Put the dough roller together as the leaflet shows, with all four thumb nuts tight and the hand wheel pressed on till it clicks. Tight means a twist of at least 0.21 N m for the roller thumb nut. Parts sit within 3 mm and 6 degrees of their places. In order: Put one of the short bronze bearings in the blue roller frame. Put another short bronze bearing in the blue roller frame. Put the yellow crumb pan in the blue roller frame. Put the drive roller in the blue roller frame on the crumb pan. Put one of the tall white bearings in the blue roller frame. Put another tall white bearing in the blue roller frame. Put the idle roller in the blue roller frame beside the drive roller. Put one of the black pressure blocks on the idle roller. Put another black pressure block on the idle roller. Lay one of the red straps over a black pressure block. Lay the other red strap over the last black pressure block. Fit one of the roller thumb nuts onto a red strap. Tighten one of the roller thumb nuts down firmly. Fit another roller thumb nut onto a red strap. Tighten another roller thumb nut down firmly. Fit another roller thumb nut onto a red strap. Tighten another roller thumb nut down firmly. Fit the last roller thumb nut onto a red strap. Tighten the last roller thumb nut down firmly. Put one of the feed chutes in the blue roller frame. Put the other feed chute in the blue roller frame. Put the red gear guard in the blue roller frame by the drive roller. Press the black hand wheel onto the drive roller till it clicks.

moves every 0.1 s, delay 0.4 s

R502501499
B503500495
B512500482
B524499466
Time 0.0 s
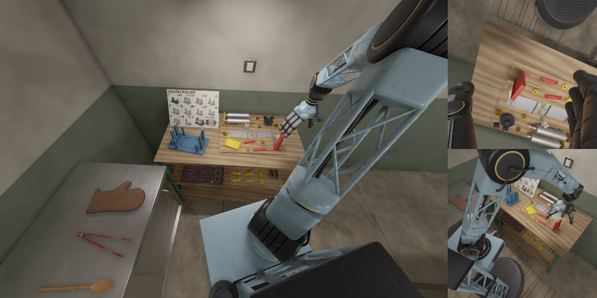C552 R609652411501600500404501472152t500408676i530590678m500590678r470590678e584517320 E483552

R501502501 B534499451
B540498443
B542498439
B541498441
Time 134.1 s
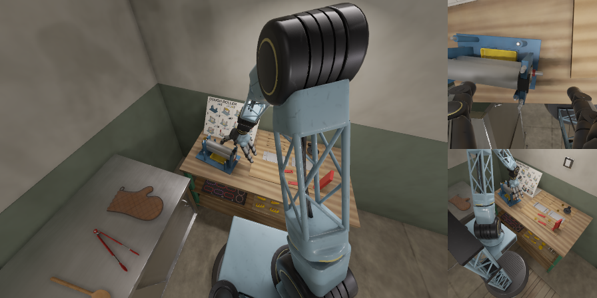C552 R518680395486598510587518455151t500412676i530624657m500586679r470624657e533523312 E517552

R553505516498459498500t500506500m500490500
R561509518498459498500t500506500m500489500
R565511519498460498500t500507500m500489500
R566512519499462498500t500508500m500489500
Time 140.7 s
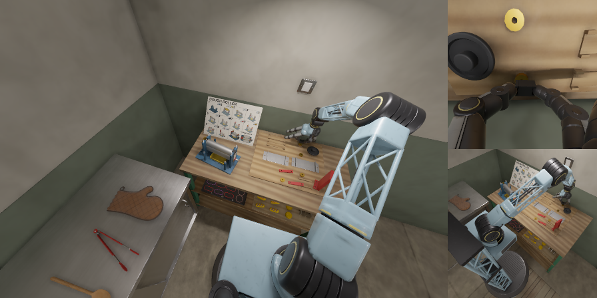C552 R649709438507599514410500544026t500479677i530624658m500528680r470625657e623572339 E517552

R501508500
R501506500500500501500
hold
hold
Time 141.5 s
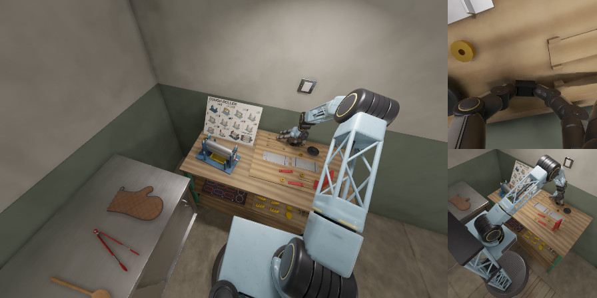C552 R637719438509599512421500561026t500479677i530624658m500528680r470625657e614574346 E517552

Rt500499500m500501500
R501499500
R501493500t500498500m500501499
R501487499t500498500
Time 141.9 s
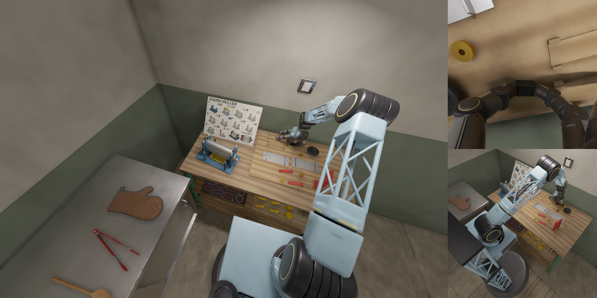C552 R637719438509599512421499561026t500479677i530624658m500528680r470625657e614574346 E517552

R501481499t500494500m500505500
R502480500t500490499m500506499
R502486500t500488499m500507499
R501494500500501500500m500504499
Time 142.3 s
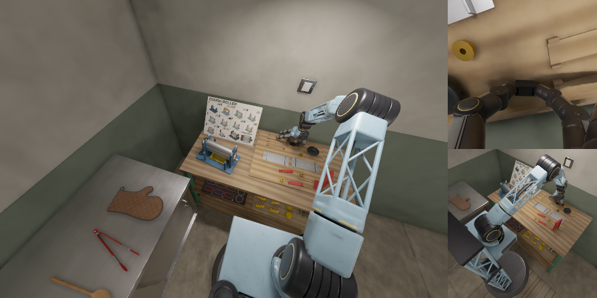C552 R637718438509599512421500561029t500478677i530624657m500529680r470625657e613573345 E517552

Rm500501499
R501500500500500500500m500498499
hold
Rm500498500
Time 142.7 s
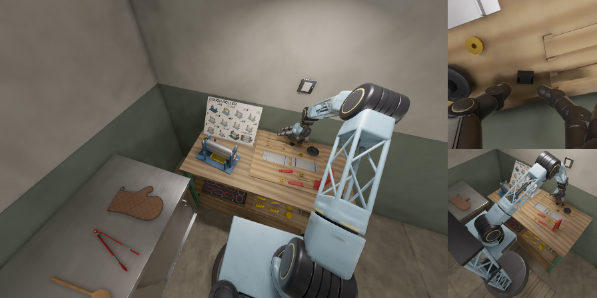C552 R637709438509599512421499561043t500469676i530624657m500535679r470625657e613568343 E517552

hold
Rt500492503m500507503
Rt500474506m500526505
Rt500456503m500540502
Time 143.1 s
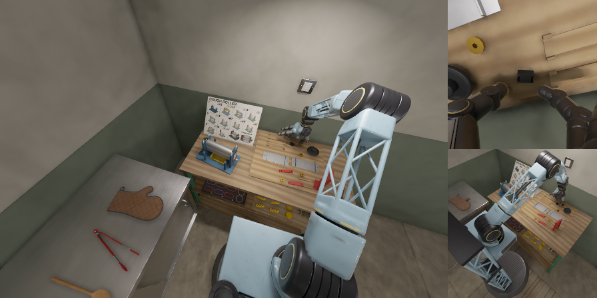C552 R637709438509599512421500561048t500464676i530624657m500535678r470625657e613567343 E517552

Rt500453497m500545497
Rm500532495
hold
Rt500492497
hold
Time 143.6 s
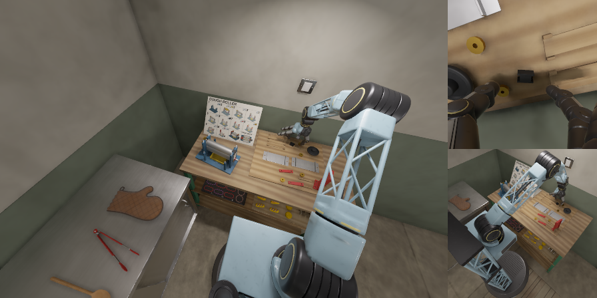C552 R637709438509599512421500561094t500441682i530624657m500559683r470625657e613567343 E517552

Rt500499499m500499500
R501497500500497500500t500504500m500495500
R502492500500493501500t500507500m500492500
R503489499499484501500t500509499m500490499
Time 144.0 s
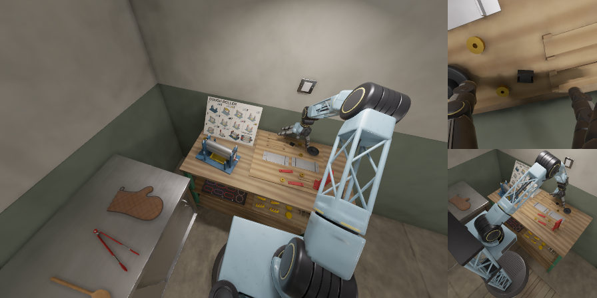C552 R637709438509599512421500561152t500410677i530624657m500590678r470625657e613567343 E517552

R503488499498474501500t500510499m500490499
R502488500497465501500t500509499m500490499
R501489501496459501500t500507500m500490500
R500498501495457501500t500506500m500490500
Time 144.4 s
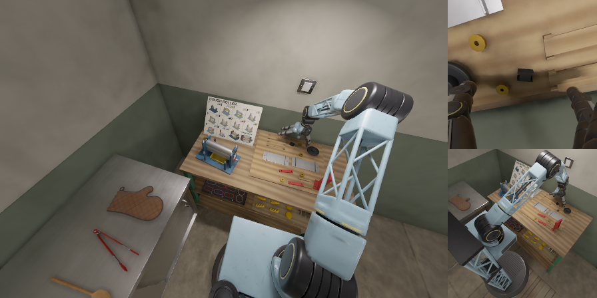C552 R637707439508599513418499557148t500413677i530624657m500585679r470625657e614566341 E517552

R500509501495457500500t500507500m500489500
R499517500496457499500t500507499m500489500
R499518501497457499500t500508499m500489500
R501517500497461498500t500508499m500489500
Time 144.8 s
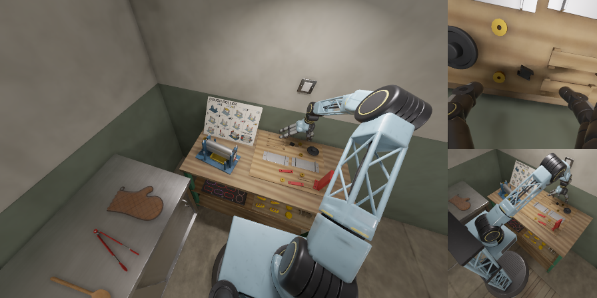C552 R637701438502599510401500511124t500424676i530624657m500571678r470625657e623568337 E517552

R501517500498467498500t500508500m500489500
R500516500499478498500t500509500m500489495
R500513500499488499500t500509500m500488490
R501510500t500510500m500489486
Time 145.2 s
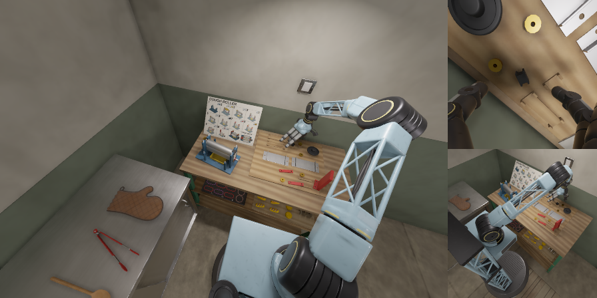C552 R637706439498600503414500449103t500432676i530624657m500558678r470625657e630578337 E517552

R501506500500499500500t500509500m500490487
Rt500509497m500491492
Rt500510492m500496497
R501501500t500511487m500497499
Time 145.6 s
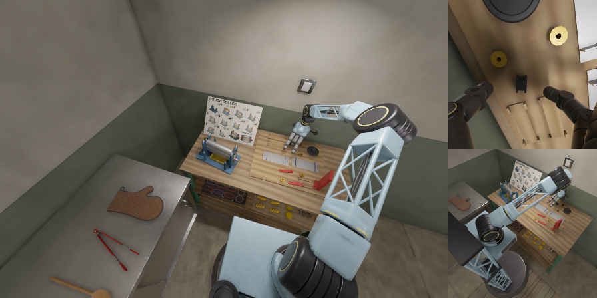C552 R637712439500600500438500421078t500441676i530624657m500543673r470625657e632584339 E517552

Rt500511485m500496500
Rt500510489
Rt500509495
Rt500500503m500498499
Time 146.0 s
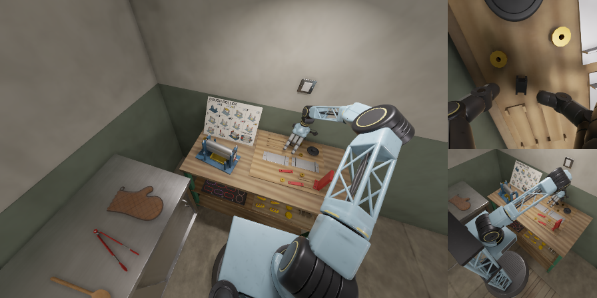C552 R637713439500600500439500421055t500453673i530624657m500531660r470625657e632585339 E517552

Rt500497504i500498501m500495498r500498502
Rt500497500i500500499m500501500r500500499
Rt500502498i500501499m500502501
hold
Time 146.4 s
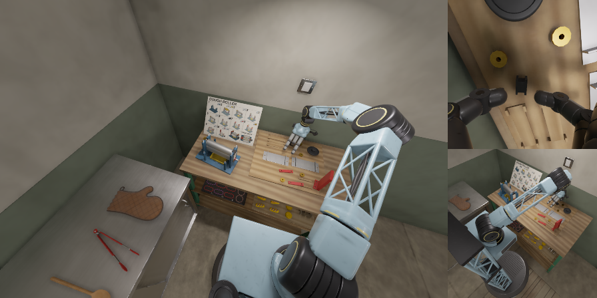C552 R637714439500600500439501421038t500467657i530624657m500528660r470625657e632585339 E517552

R500504501
R499507502t500504499
R499511502r500503497
R499514502499500500500
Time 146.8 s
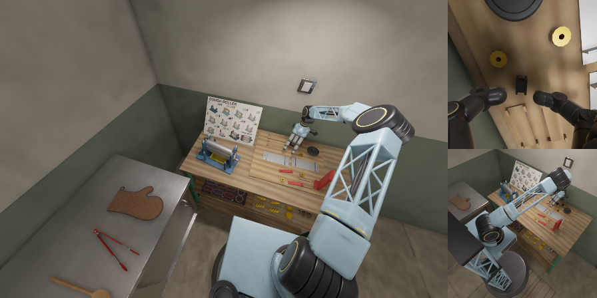C552 R637713439500600500439500421038t500465659i530624657m500527660r470621660e632585339 E517552

R500516501r500503497
R500514501r500506494
R501510500
R501506499
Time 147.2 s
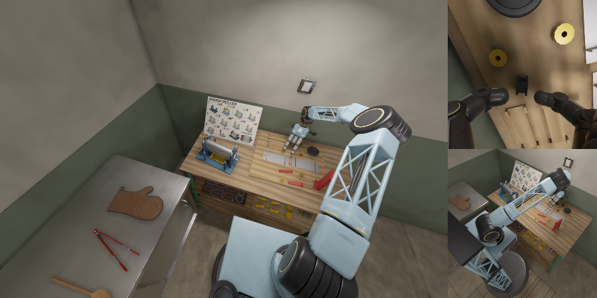C552 R636716439500600500439500421036t500469658i530625657m500528660r470619662e632587340 E517552

hold
hold
R501501500
hold
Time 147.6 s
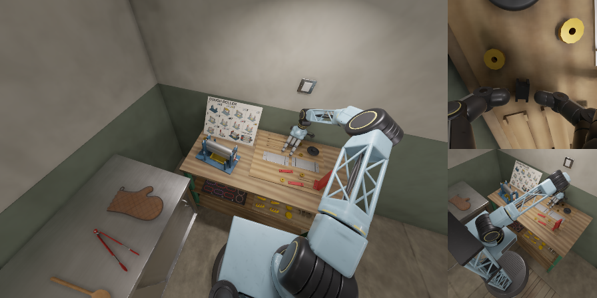C552 R636721440500600499439500421035t500470658i530625657m500528660r470618663e631591342 E517552

Rt500502500m500497500
Rt500505500m500495500
Rm500495500
Rt500504500m500495500
Rt500503500m500495500
